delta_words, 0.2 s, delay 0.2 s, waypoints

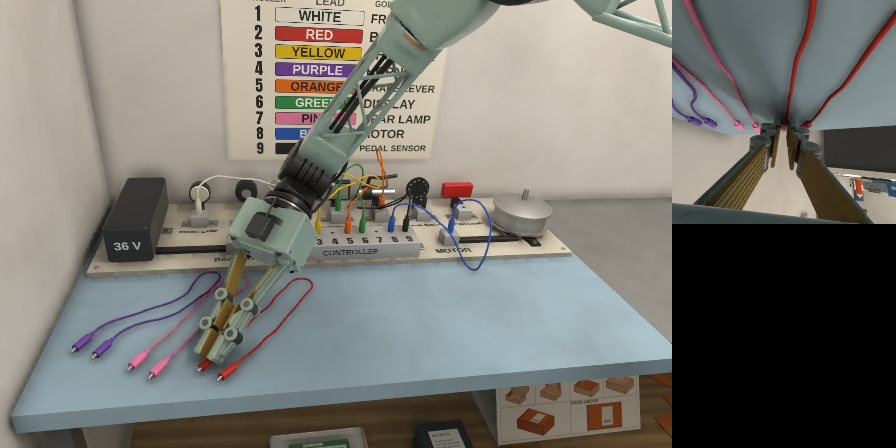R -155 536 560, -37 57 -73, 89 0 -45, 11. Base. Camera 1414, 3 49 87, 100 -6 0

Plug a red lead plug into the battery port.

R left 2 up 55 away 2 tipaway 12 ccw 4 tipright 2 close 11 B499500500
